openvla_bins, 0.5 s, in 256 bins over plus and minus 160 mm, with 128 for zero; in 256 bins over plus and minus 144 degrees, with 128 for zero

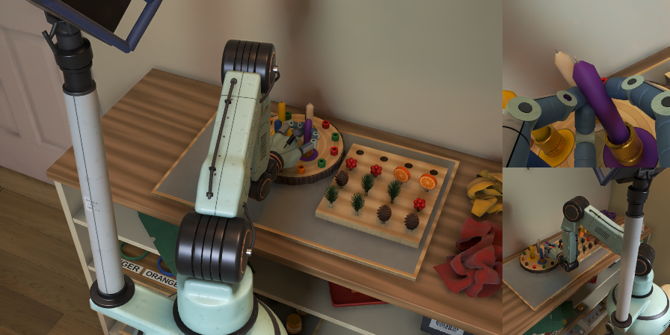R 136 -98 1781, 53 -54 66, 46 83 31, 12, tips 0 -8 147, 23 13 148, -7 3 142. Base. Camera 1258, -4 -73 -68

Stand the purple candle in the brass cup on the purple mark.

130 128 127 128 128 128 86 128 110 129 140 134 129 112 137 132 128 128 128
